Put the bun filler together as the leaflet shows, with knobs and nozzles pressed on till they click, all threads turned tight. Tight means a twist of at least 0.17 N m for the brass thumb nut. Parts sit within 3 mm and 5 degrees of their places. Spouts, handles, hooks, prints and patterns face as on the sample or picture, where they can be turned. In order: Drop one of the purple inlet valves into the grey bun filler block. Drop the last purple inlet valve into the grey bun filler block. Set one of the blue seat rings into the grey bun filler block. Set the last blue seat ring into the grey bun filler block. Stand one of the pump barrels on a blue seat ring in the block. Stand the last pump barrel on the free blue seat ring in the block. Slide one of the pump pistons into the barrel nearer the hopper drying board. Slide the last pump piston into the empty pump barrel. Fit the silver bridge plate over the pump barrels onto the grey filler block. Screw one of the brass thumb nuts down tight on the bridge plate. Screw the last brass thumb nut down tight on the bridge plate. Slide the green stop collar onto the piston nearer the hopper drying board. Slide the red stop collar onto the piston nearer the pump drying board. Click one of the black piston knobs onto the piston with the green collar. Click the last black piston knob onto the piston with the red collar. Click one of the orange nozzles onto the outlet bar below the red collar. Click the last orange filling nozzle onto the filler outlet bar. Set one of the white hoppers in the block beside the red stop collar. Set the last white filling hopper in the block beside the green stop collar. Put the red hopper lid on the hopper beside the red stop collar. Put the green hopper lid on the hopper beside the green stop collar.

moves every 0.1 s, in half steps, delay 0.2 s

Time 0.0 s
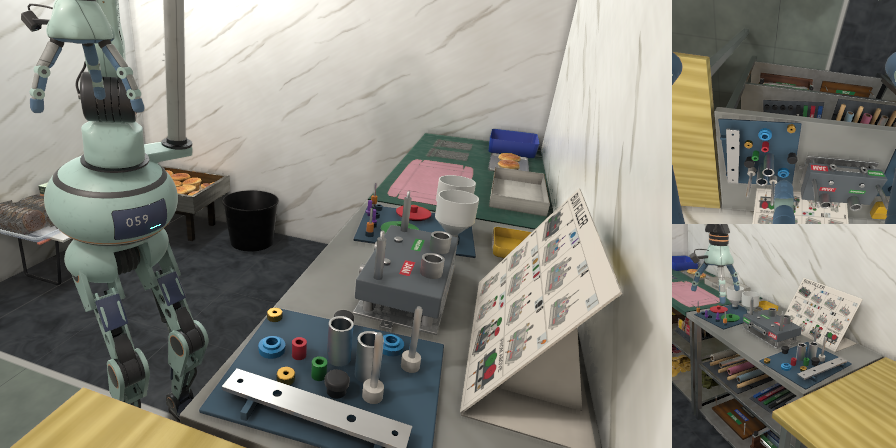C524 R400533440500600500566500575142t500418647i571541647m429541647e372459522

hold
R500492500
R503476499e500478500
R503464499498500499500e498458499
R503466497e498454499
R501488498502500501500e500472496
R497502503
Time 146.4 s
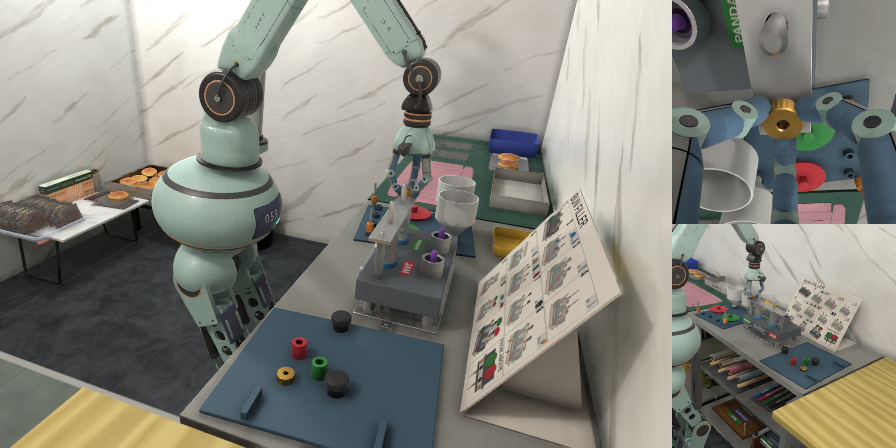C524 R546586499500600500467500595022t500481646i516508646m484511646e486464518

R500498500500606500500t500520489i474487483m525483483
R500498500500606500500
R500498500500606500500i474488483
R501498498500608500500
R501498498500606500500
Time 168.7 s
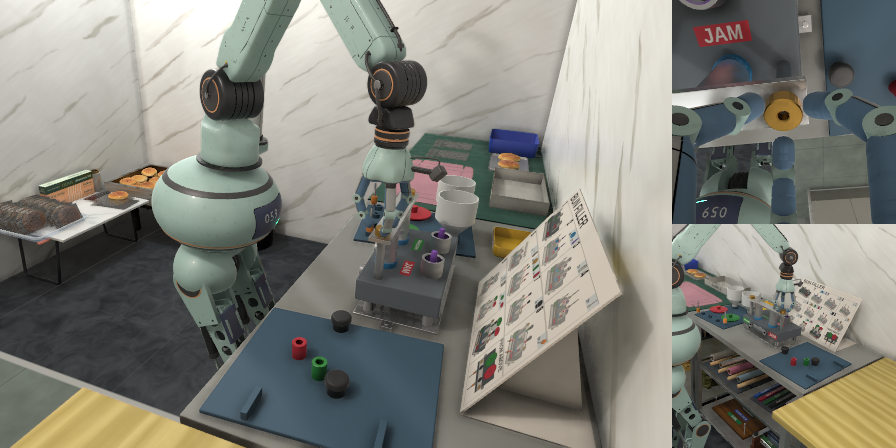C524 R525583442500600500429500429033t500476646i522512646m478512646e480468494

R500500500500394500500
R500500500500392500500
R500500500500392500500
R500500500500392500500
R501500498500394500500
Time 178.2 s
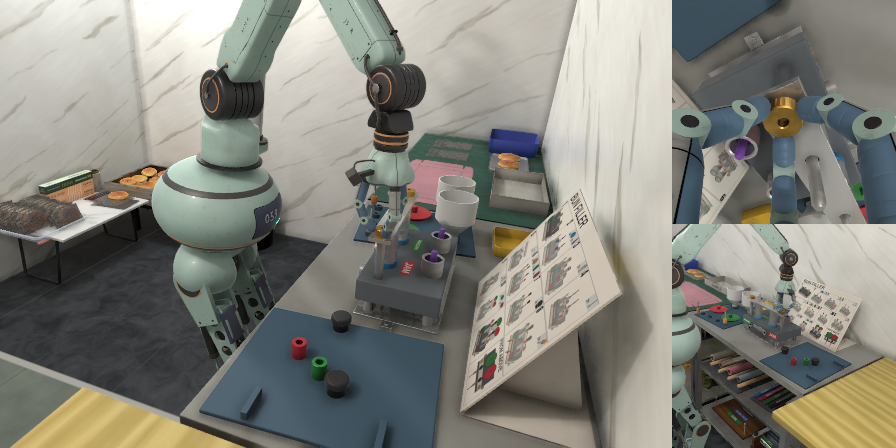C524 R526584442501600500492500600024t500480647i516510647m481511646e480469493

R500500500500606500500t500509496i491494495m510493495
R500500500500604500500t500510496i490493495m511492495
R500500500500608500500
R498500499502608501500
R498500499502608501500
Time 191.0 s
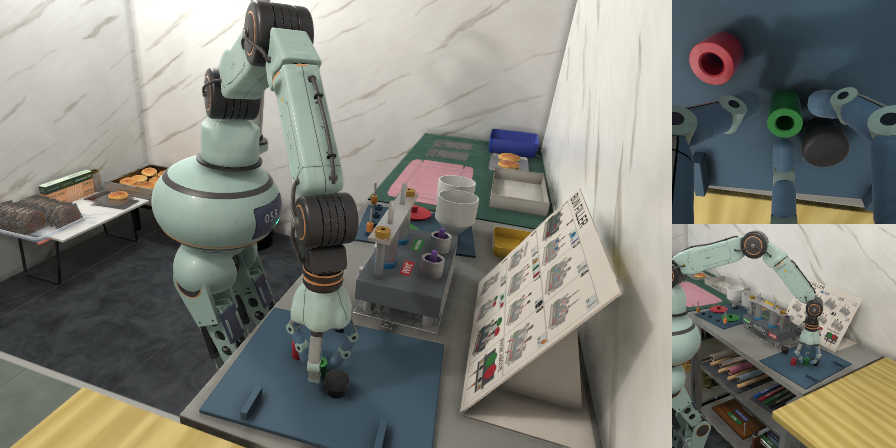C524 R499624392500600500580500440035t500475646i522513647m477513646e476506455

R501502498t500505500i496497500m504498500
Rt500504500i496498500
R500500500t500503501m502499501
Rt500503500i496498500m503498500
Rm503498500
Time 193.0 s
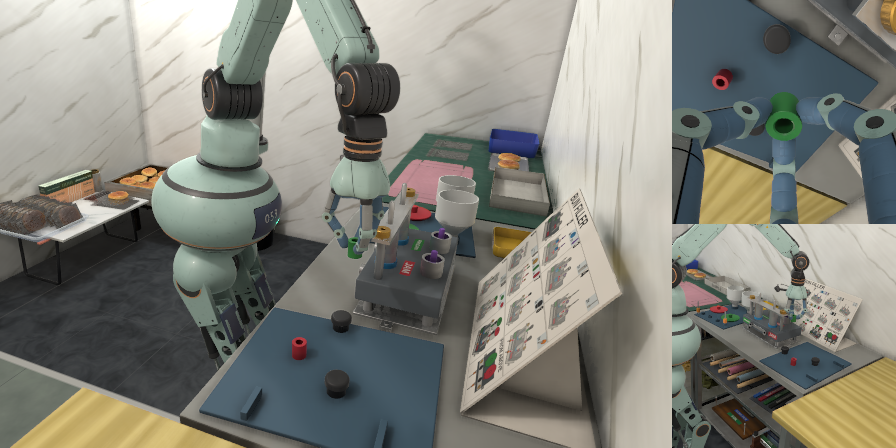C524 R514580425500600499598500478019t500482646i516509645m486508645e475470487

R540454592500468500500
R542454593500468500500
R542456593502468501500
R542460593502468501500
R543468595503468499500
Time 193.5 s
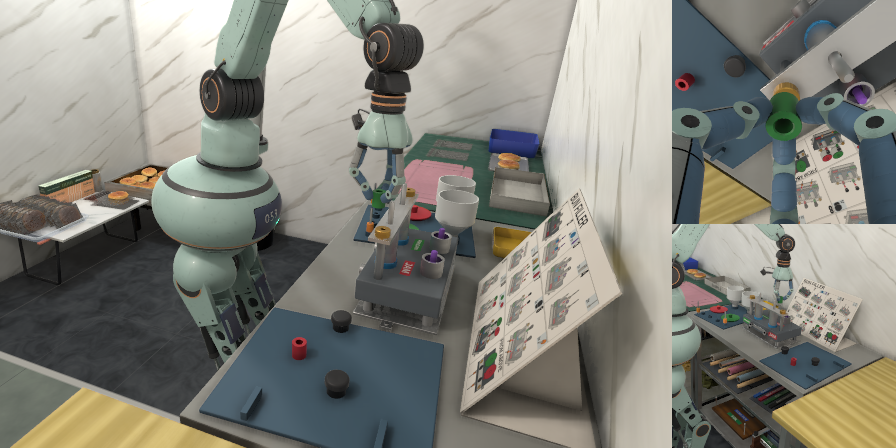C524 R525567450500600499600500509019t500482646i516509645m486508645e473461504

R545480598503470499500
R543492597502478501500
R542502595502484501500
R534508575501490498500
R523508551
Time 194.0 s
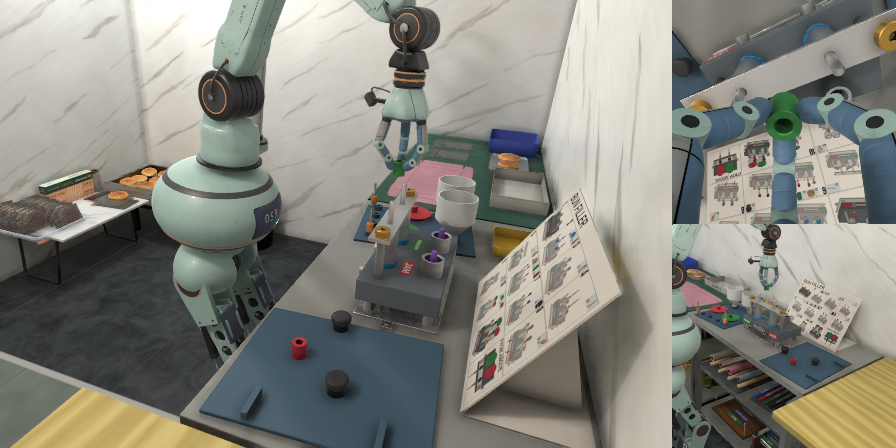C524 R537563477500600499595501532019t500482646i516509645m486508645e472457516

R512504526502500501500t500508497i492493496m505495498
R505502508502500501500t500506498i494494497m503496499
Rt500506497
Rm504497498
R498504499t500507497
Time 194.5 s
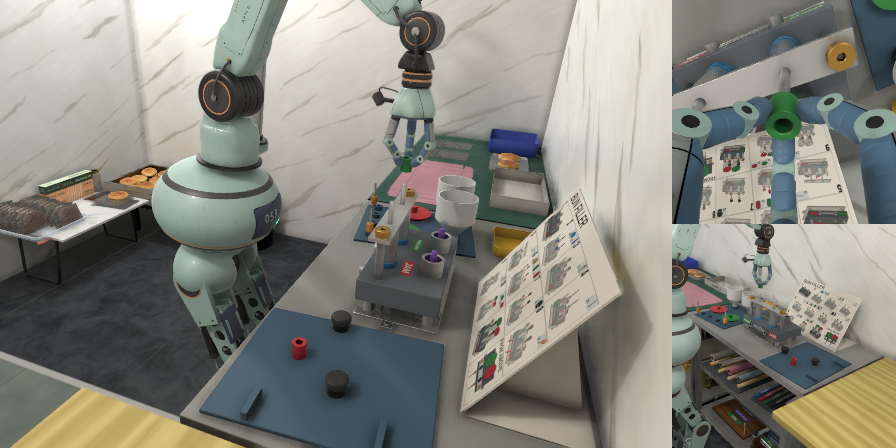C524 R541564484500600499594500534020t500482646i516509646m485508645e473457517

R500518500499500502500
R504532501499500504500
R504534501
R502526501499500502500
R500526500
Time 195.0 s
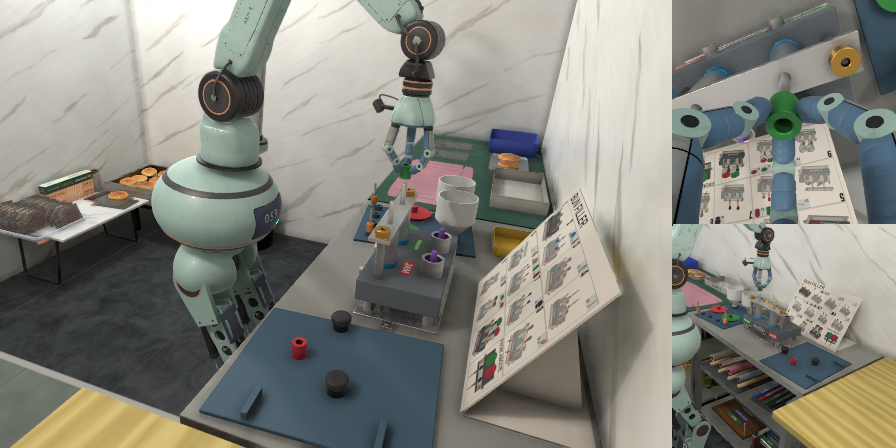C524 R541569484498600499594502534020t500482646i516509646m485508645e477459516

R500530500
R500536500
R500542500
R500538500
R500528500
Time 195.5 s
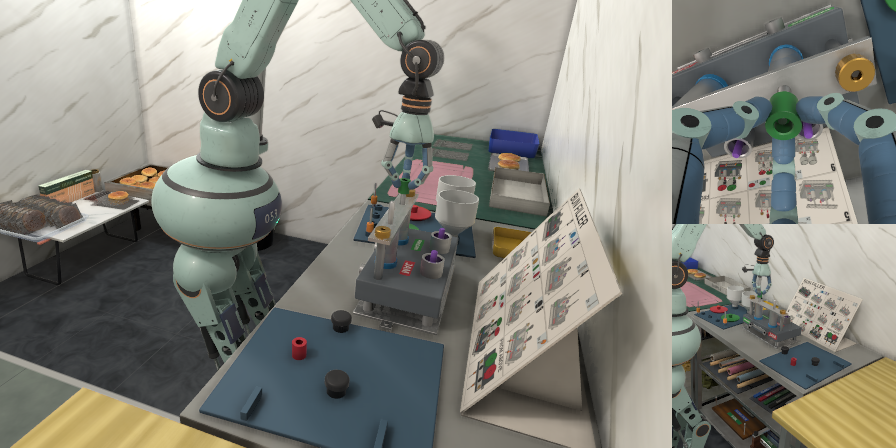C524 R541579484498600499594503534020t500482646i516509646m485508645e481462514

R500516500
hold
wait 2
R500498500t500504499i497497499m502498499
R500496500t500499500i499500500m501500500
R500494500t500498500i502501500m498501500
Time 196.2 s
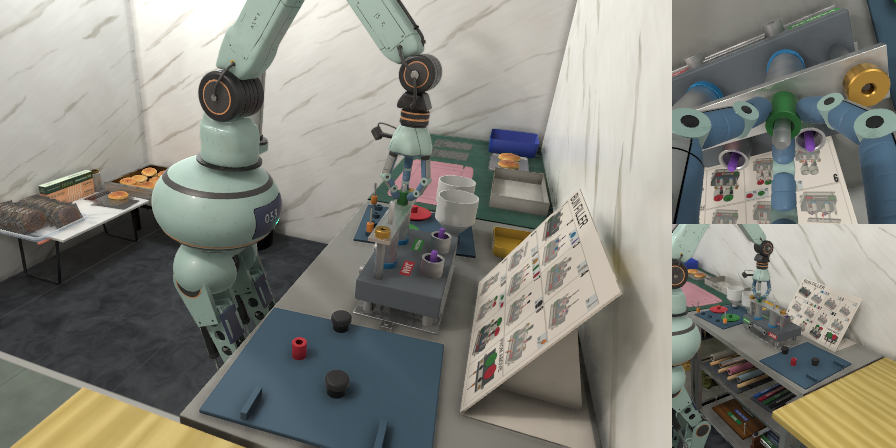C524 R541583484498600499594502534020t500482646i516509646m485508645e483463513

R500492500t500496500i504502500m496502500
R500482500t500494500i506503500m494504500
R500468500t500494500m494504501
R499444497t500496500
R496426492
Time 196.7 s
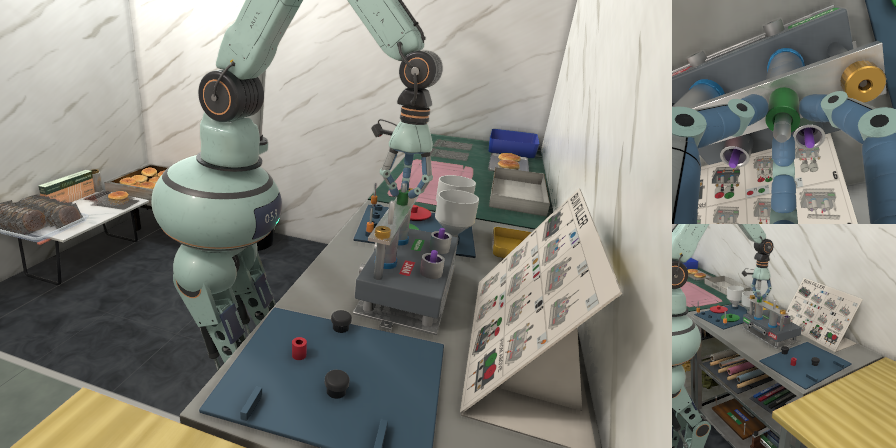C524 R541579484498600499594502534030t500476646i520512646m481511646e481462514

R483424472
R466438449
R456480430500498500500m499500500
R449514419
R448536417500496500500
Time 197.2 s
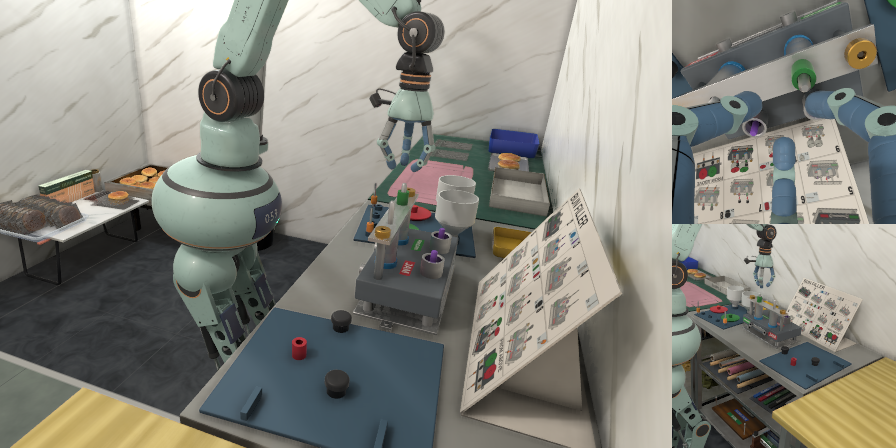C524 R536562476498600499594502534036t500473646i523513646m478513646e472457515

R449540419500496500500
R449542419500496500500
R449542419498496499500
R449542419497496501500
R450540422499494502500
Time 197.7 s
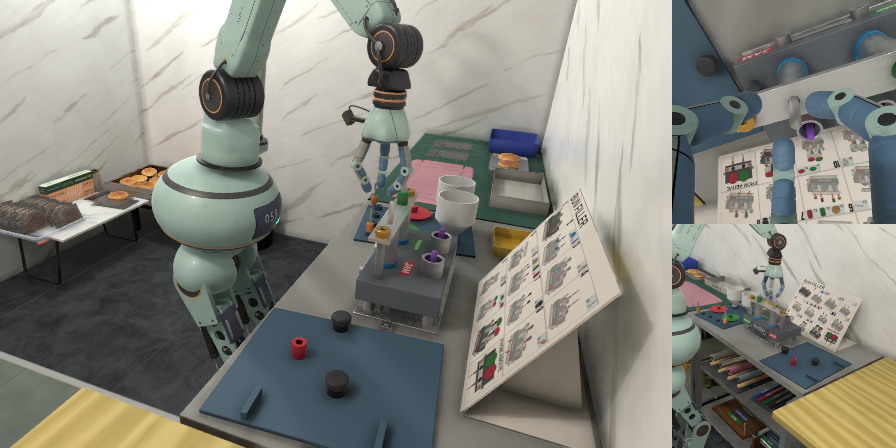C524 R522572454499600500593501538037t500473646i523513646m477513646e472461503

R449542419500494500500
R449542419498496499500
R448542421498496499500
R449542419498496499500
R451542420500496500500
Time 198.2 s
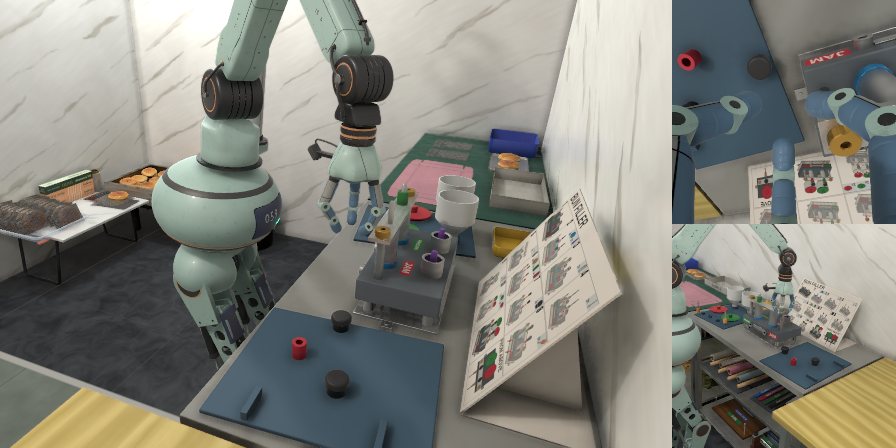C524 R508584432499600500591501542037t500473646i523513646m477513646e472468488

R448546421500496500500
R454558429498496499500
R461568438498496499500
R471580453
R481584470497498501500
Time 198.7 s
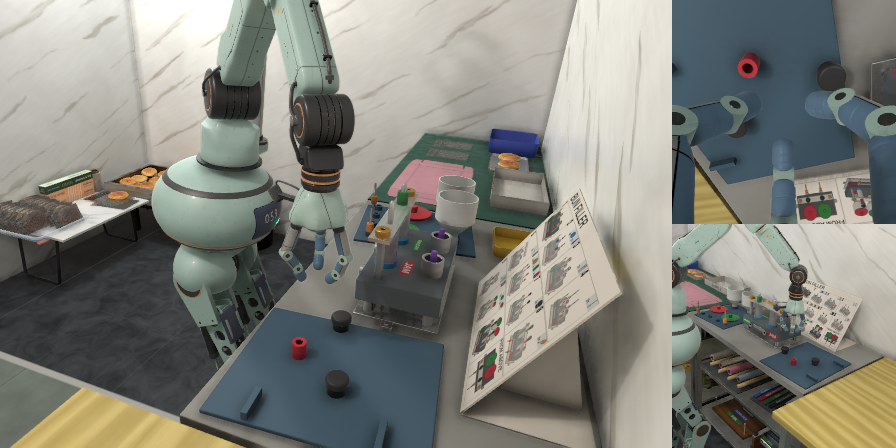C524 R494598411500600500589500546037t500473646i523513646m477513646e470481471

R490572486
R497552497
R500528500
hold
hold
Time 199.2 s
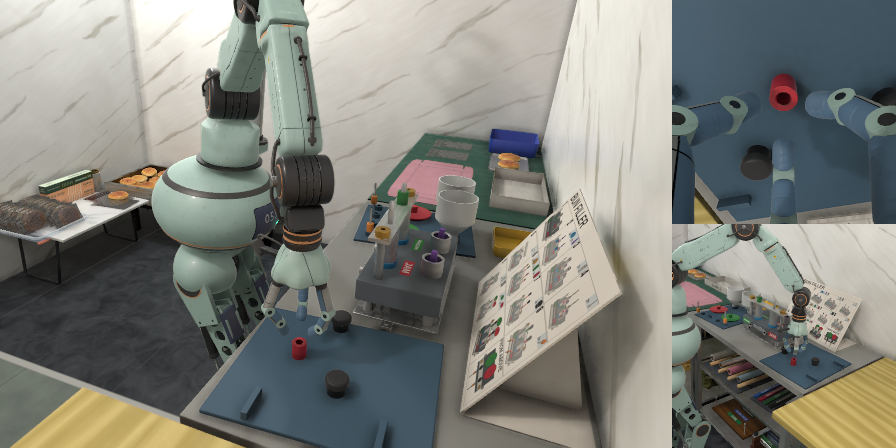C524 R490616405500600500588500547037t500473646i523513646m477513646e472491462

hold
R499516502
R499532502
R500536500501500498500
R500528500
R498516499
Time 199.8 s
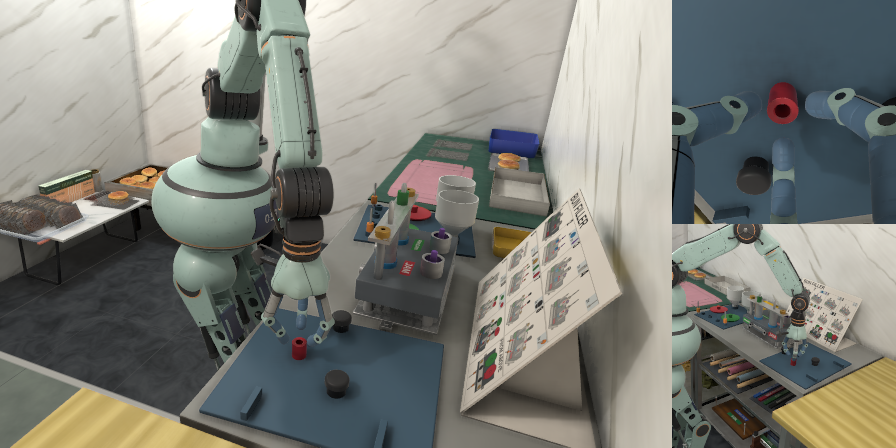C524 R490621405500600499588500547037t500473646i523513646m477513646e472494460

hold
R500500500
hold
Rt500505500i496498500m504498500
R500502500
R501504498m504498500
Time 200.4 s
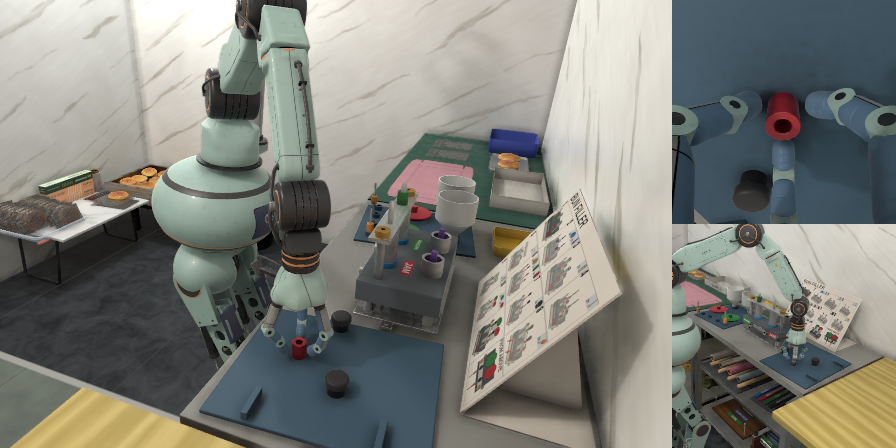C524 R490624405501600500588500547035t500474646i522513646m478513646e472496459

Rt500505500i496498500m504498500
Rt500505500i496498500m504498500
Rm504498500
Rt500502499i497498499m503498499
Rt500505498i494496497m507496497
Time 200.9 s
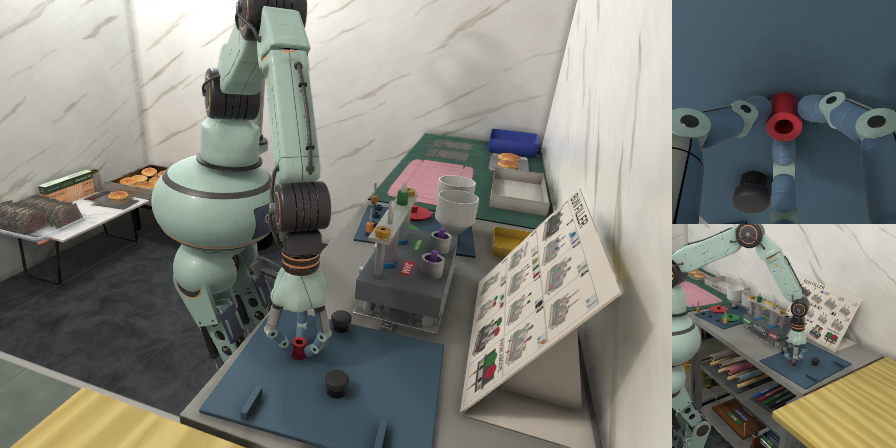C524 R490624405501600500588500547022t500482647i517510646m483510647e472496459

R500498500t500507496i491495495m509494495
R500488500
R501476503t500508497i491495496m510494495
R504458506
R510440512
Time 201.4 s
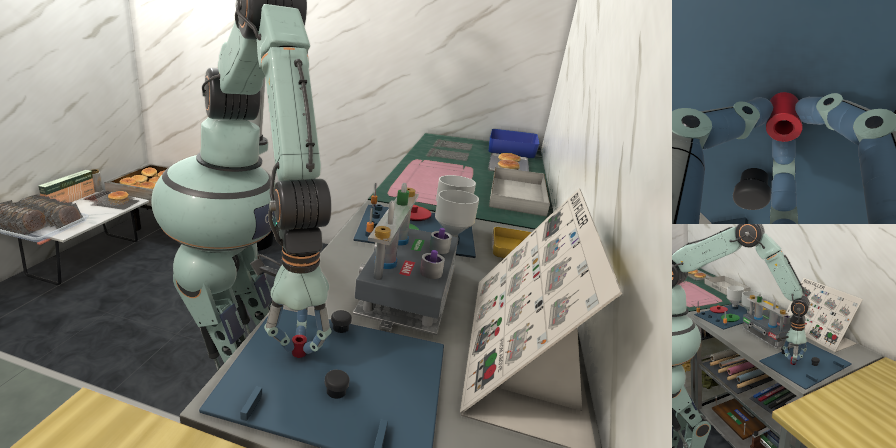C524 R490622405501600500588500547020t500483646i515509645m484509646e472494460

R520424527500498500500
R529416536500496500500
R536416546502494501500
R539424551502494501500t500508496i490494495m510493495
R545428557500496500500t500509496i488493494m512492494
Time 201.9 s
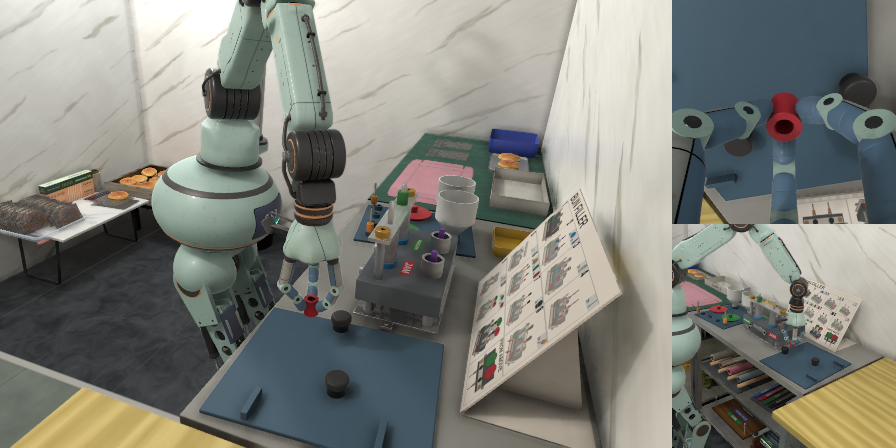C524 R496602412501600499587500549019t500483646i516509646m485509646e472480472

R548436561500496500500t500510496
R551440564502494501500
R551446568502494501500t500510495
R552450566
R555448570502496501500
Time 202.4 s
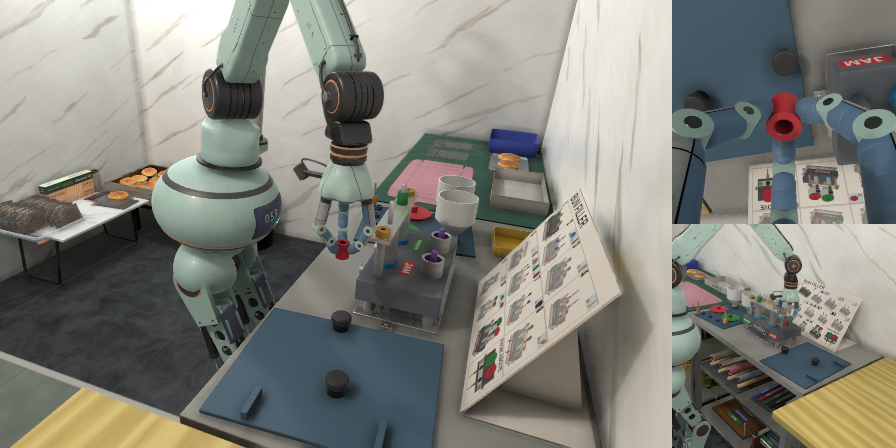C524 R510584430500600499584501554019t500483646i515509646m485509646e473468489

R555448570502494501500
R555450570501494498500
R550452566501496498500
R547454562
R539462549502498501500
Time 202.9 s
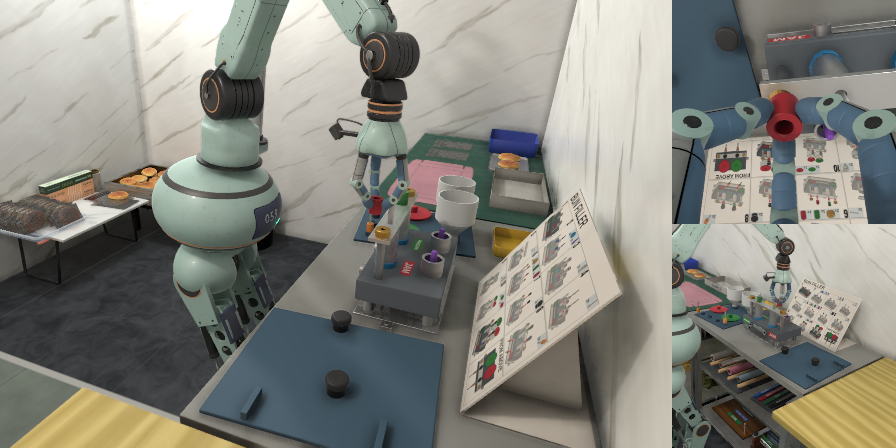C524 R526569450500600499582501557019t500483646i515509646m485509646e473461503

R528474534
R515488516
R504496506
hold
hold
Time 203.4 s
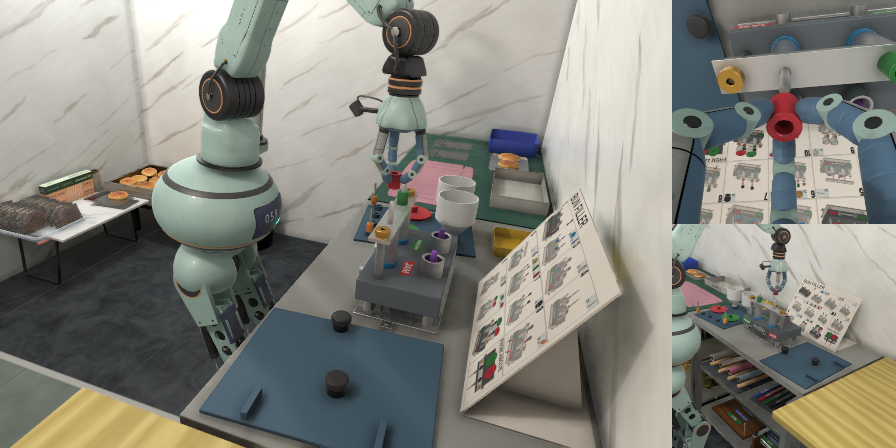C524 R531564457500600499582501558019t500483646i515509646m485509646e473460507

R500520500
R500536500
R500534500
R500526500498500499500
R499526502
R500530500
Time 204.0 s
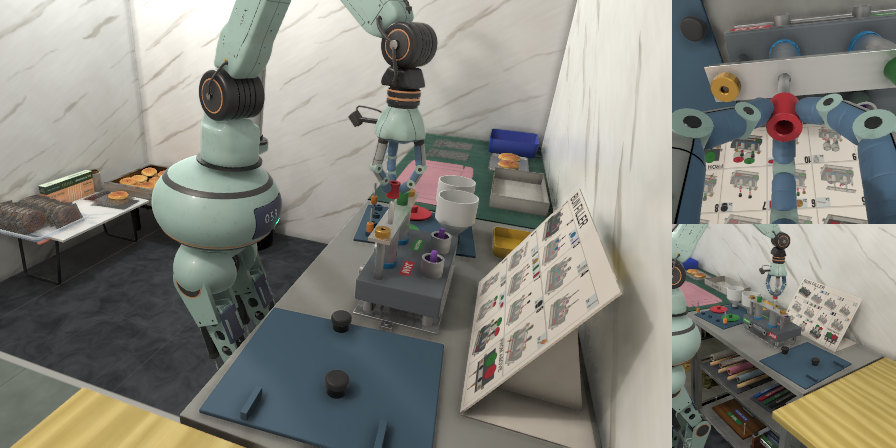C524 R531570457500600499582500558019t500483646i515509646m485509646e476461505

R500536500
R500542500
R500540500
R500528500
R499516502i489492494m513492493
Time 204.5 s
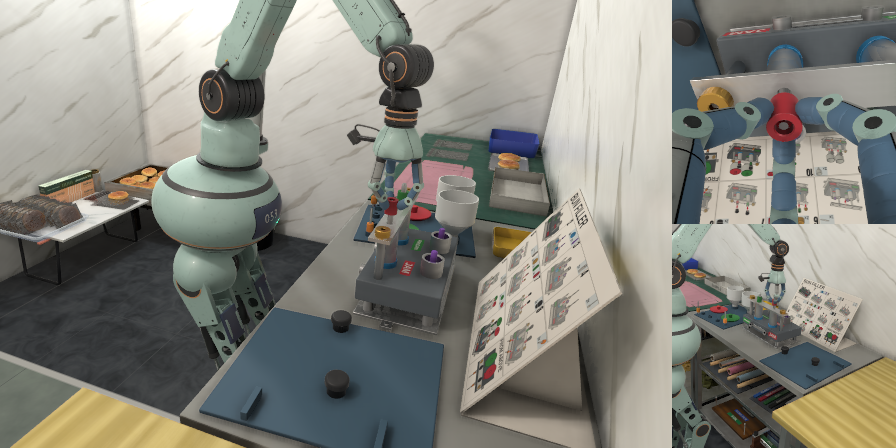C524 R531580457500600499582501558019t500483646i515509646m485509646e479464502

hold
R500500500
hold
Rt500507497i491494496m509494495
R500498500t500503499i497498499m503498499
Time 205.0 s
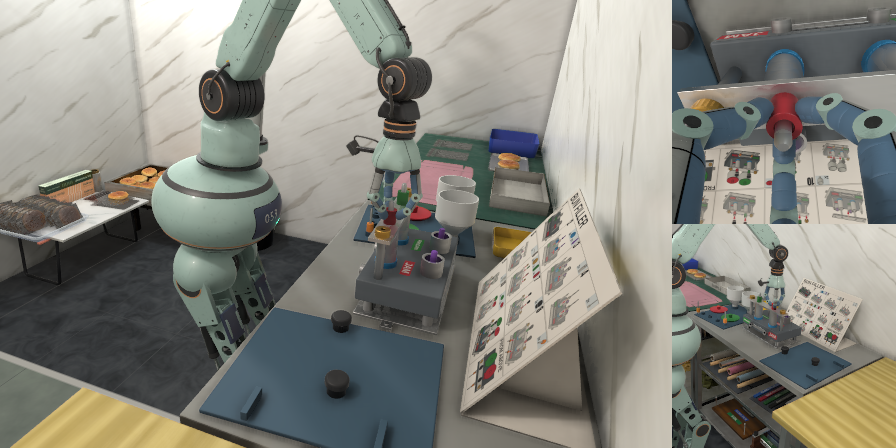C524 R531583457500600499582501558019t500483646i515509646m485509646e480465502

R500496500t500499500i501501500m499501500
R500494500t500497500i503502500m497502500
R500492500t500495500i504502500m496502500
R500482500t500492500i507504500m494503500
R500468500i505503500
R499444497t500489500i510506500m490506500
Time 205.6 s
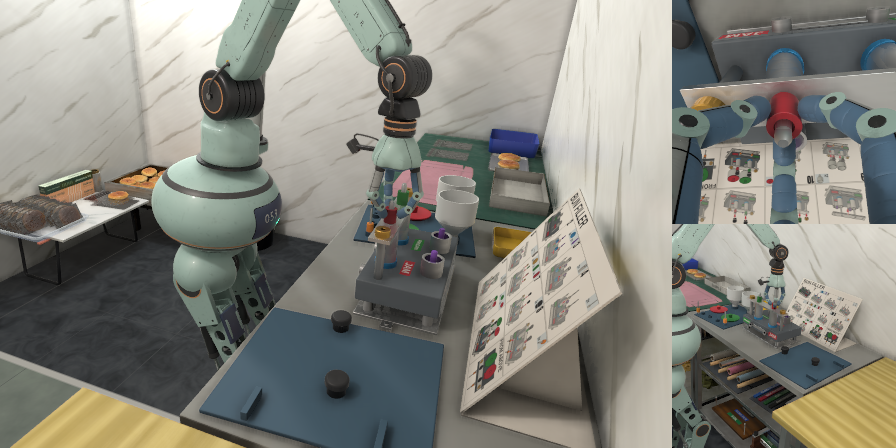C524 R531580457500600499582501558029t500477646i520511646m481511646e479464503

R495426492
R478440473
R464468448
R455512436502498501500t500499500
R454548434
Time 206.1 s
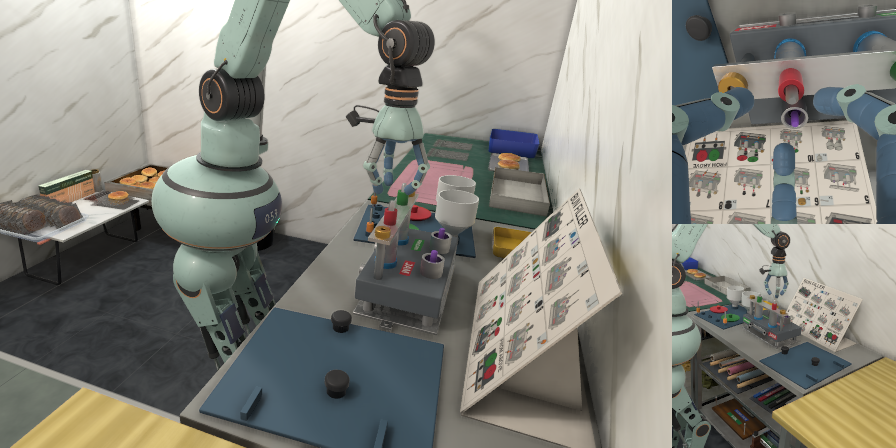C524 R528567453500600499582501558051t500467646i529517646m471517646e473460505

R456568435500498500500
R455570436
R456574441499498502500
R460580447499496502500
R469588457
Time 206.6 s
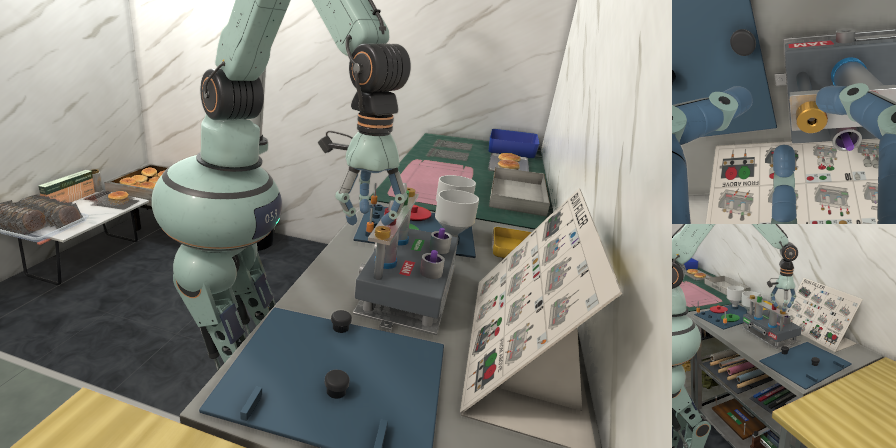C524 R515581435500600500581500559052t500466646i530517646m471517646e475468490

R476594468498496499500
R485594482
R493592491
R499574497
R500554500
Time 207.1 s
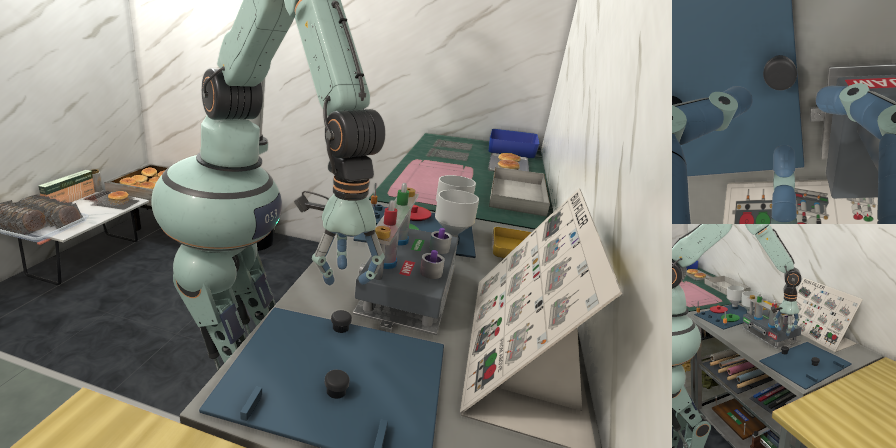C524 R508606426500600500579500562052t500466646i530517646m471517646e480481476

R500528500
hold
hold
hold
R500518500
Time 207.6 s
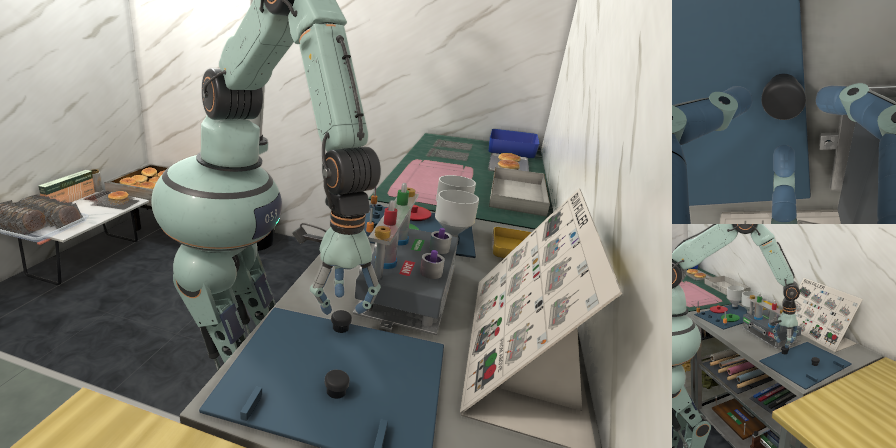C524 R508616425500600499579500561052t500466646i530517646m471517646e482485473

R500536500
R500538500
R500528500
R500516500
hold
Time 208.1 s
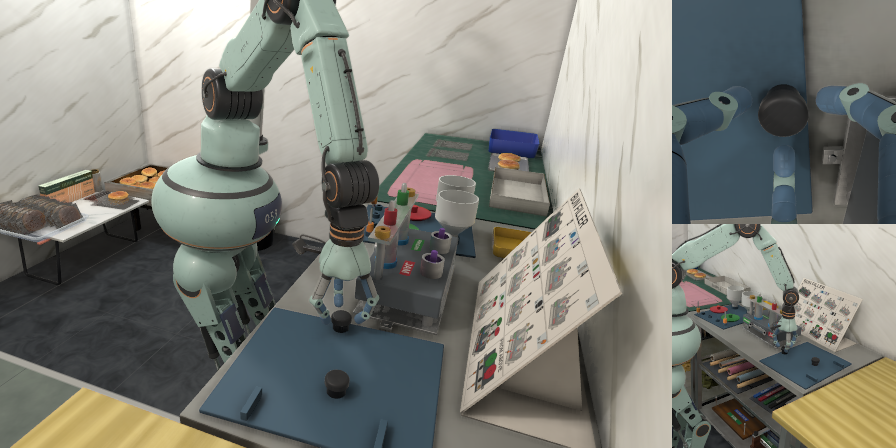C524 R508623425500600500579500561052t500466646i530517646m471517646e484490470

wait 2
R500502500t500511500i490495500m510494500
R501504498
Rt500511500i490494500m510494500
Rt500504499i496497499m505497499
Rt500511495i486491493m515491492
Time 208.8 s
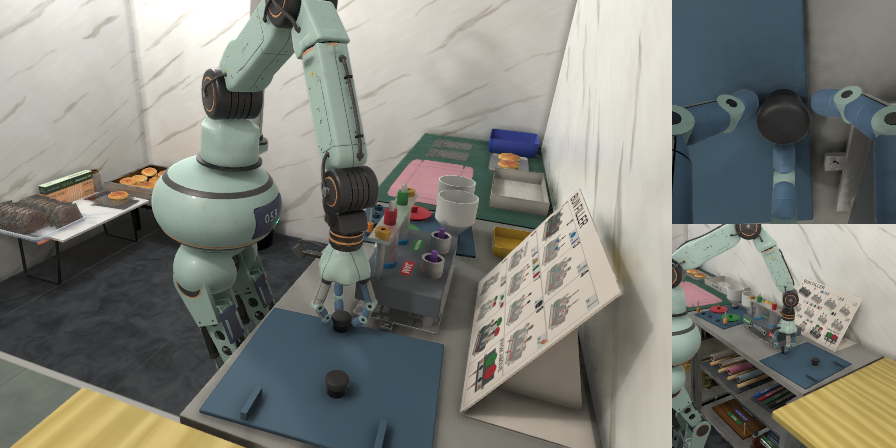C524 R509624425500600500579500561035t500475647i522513646m478513647e484491470

Rt500520490i475485485m525485484
Rt500523488i472484482m528483481
R500498500t500524487i471484481m528483481
R500488500i471484481m528483481
R502474501
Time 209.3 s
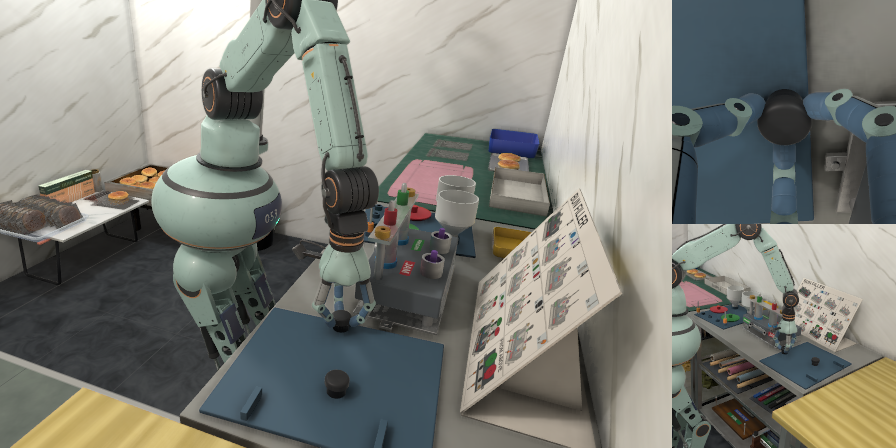C524 R509624425500600499579500561031t500477646i521512646m480512645e484491470

R503454503m529483481
R504436508
R506418513500498500500
R508406518
R511398521t500524487i469483479m530482479
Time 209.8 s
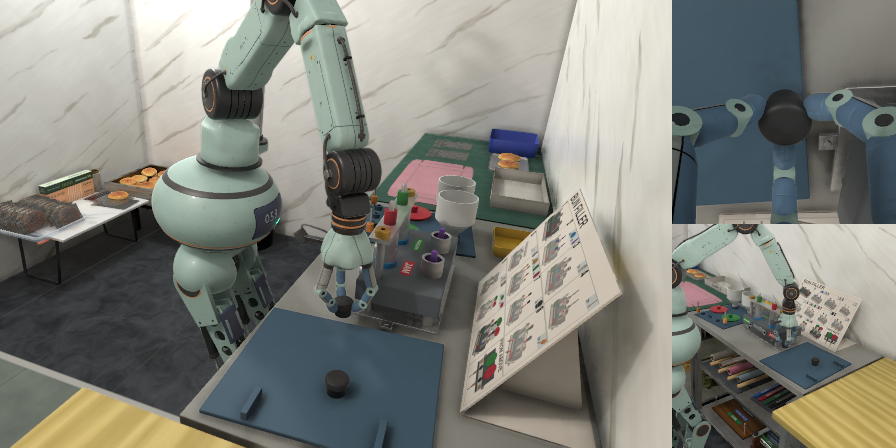C524 R509612426500600499579500562031t500477645i521512646m480512646e481481476

R511400521t500526486i468482477m532481477
R514400520502498501500
R512402519
R511400521
R514402525
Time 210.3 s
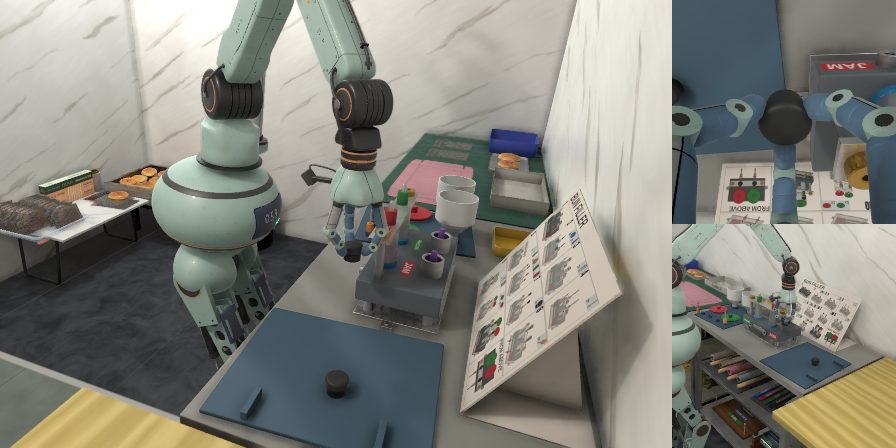C524 R512585432500600499578500563030t500478645i520512645m480512645e474467491

R521408536502498501500
R527420548
R537442567
R545468581500498500500
R546490588
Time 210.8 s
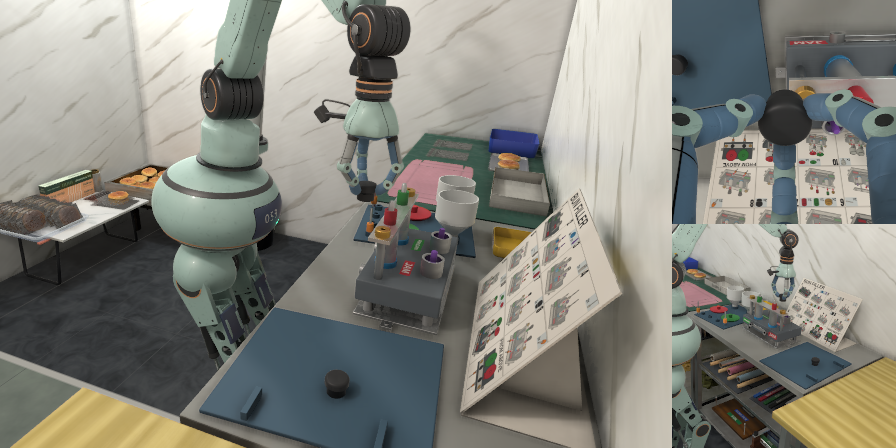C524 R518560442500600499577500563030t500478645i520512645m480512645e468459505

R546506588
R548514588
R549518591
R547518586
R545518581502498501500
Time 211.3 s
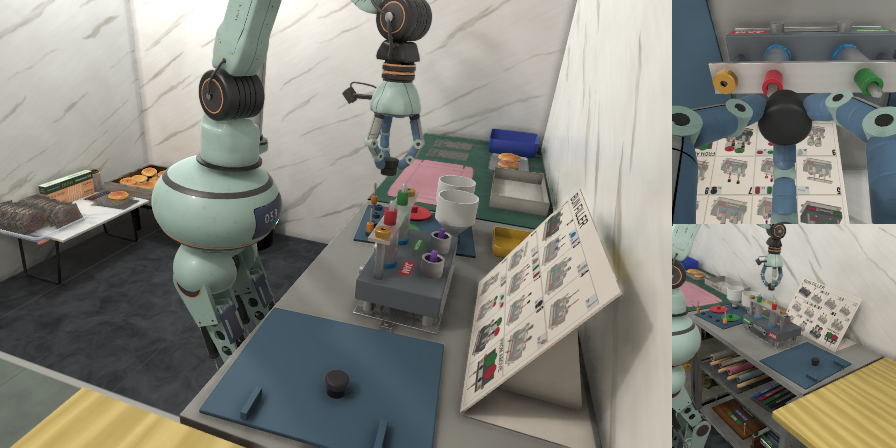C524 R531559466500600499577501564030t500478645i520512645m480512645e470457514

R534514564
R524510543
R511506521
R502502505
R500500500501500498500
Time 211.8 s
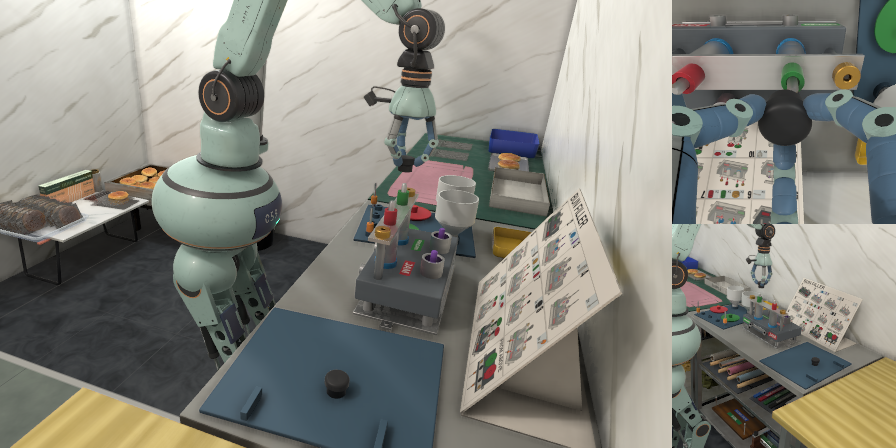C524 R541563484499600499576501565030t500478645i520512645m480512645e473457517

R500500500
hold
R500504500
R498520499500500496500
R496536500498500493500i467482477m531480477
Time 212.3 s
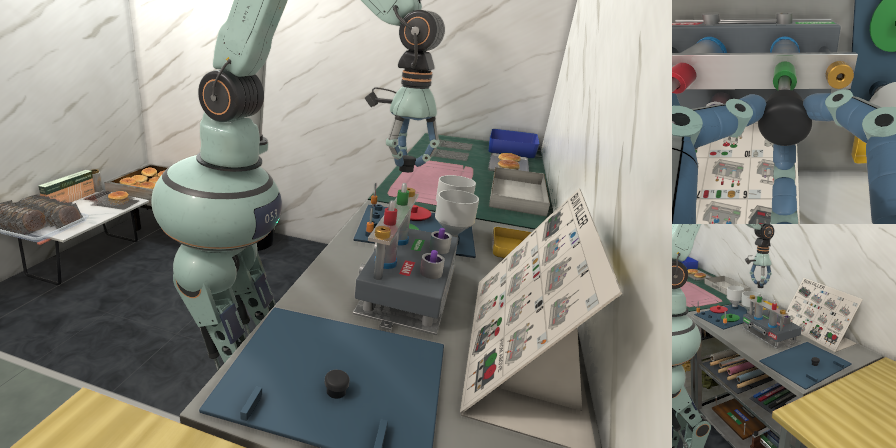C524 R541563484500600499576500565030t500478645i520512645m480512645e473457517

R497534501498500495500
R500528500
R500524500
R500524500
R500522500
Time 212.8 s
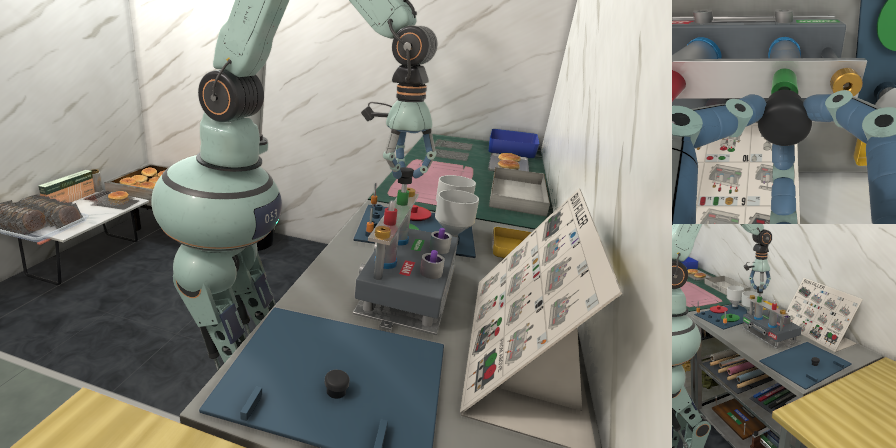C524 R540572484504600498576498565030t500477645i520513645m479511645e475458516

R500522500
R498526499i469481478m533482477
R498532499500500500500
R500532500
hold
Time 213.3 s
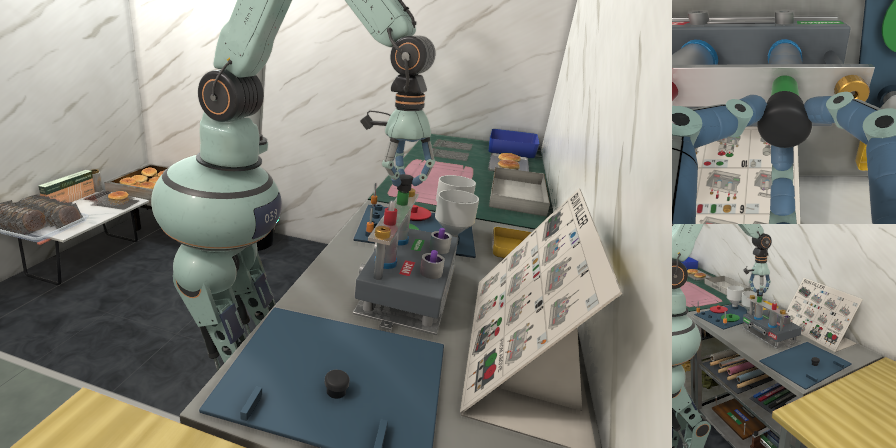C524 R540575484505600498576498565030t500478645i519514644m478511645e477459516

hold
R500520500
R500510500
R500504500
R500502500t500519491i477484486m527486485
R500498500t500507497i491494496m510495496
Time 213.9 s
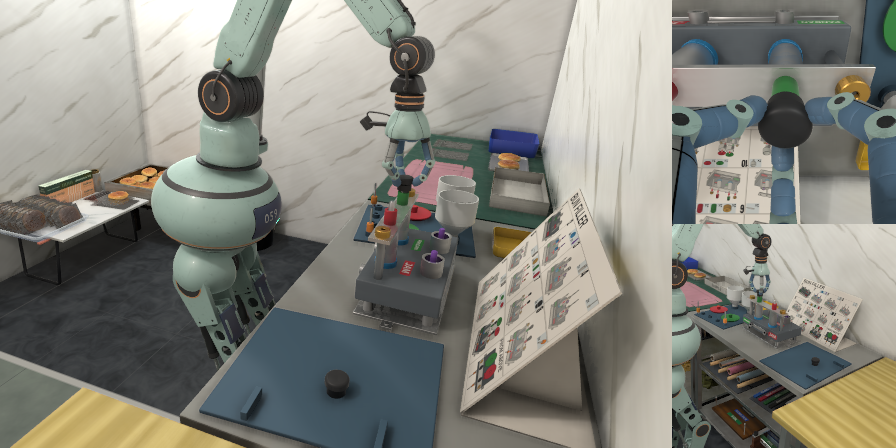C524 R540575484504600498576498565030t500478645i519514644m478511645e476459516

R500496500t500499500i501500500m499500500
R500496500t500497500i502502500m498501500
R500492500t500496500i503502500m496502500
R500480500t500491501i507503501m494504500
R499468497i507502501
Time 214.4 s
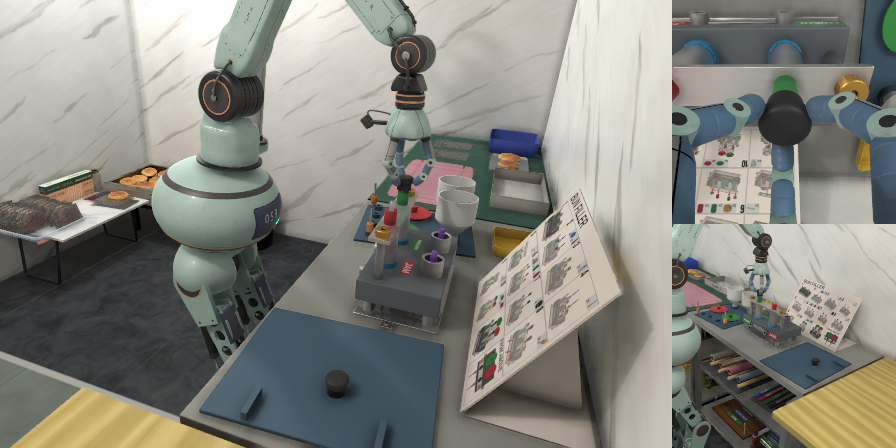C524 R540574484504600498576498565036t500475645i521515645m476513646e476459516

R492454480t500494501i506501501
R486444456i504500501
R478446434
R471456417t500499500
R470478408
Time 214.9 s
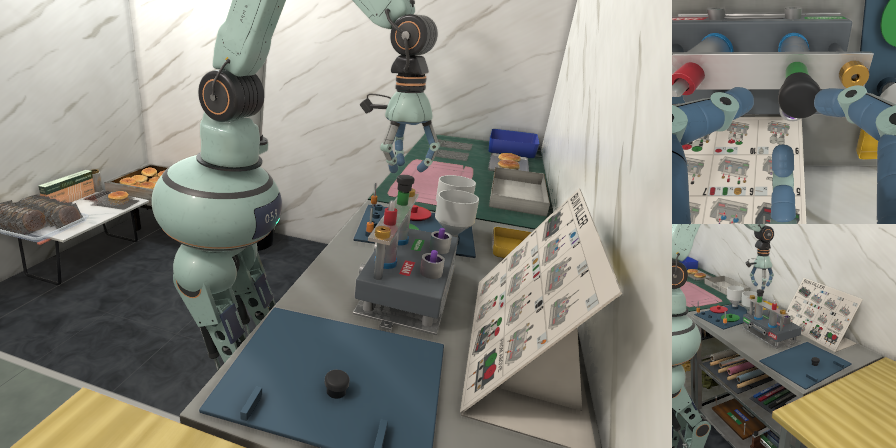C524 R537561475504600498576498565051t500467646i529517646m470516646e470456516

R468500403501502503500
R468524403
R470540408
R471550412
R472556415497502501500
